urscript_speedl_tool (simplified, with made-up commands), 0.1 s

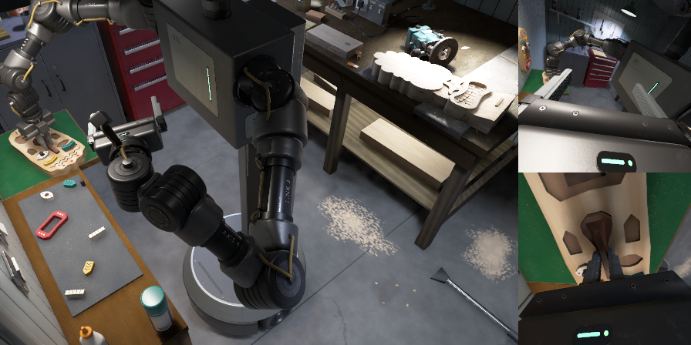R -764 1010 1068, 0 100 0, 56 0 83, 14. L -262 507 629, -30 7 95, 95 -12 30, 110. Base. Camera 1056, 0 74 68, 100 0 0

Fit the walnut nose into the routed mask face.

right: speedl(in_tool([0.000, 0.000, 0.000, 0.00, 0.00, 0.00]), a=5)
right: rq_move(255)
left: speedl(in_tool([0.000, 0.000, 0.000, 0.00, 0.00, 0.00]), a=5)
left: rq_move(0)
set_base([0.000, 0.000, 0.00])
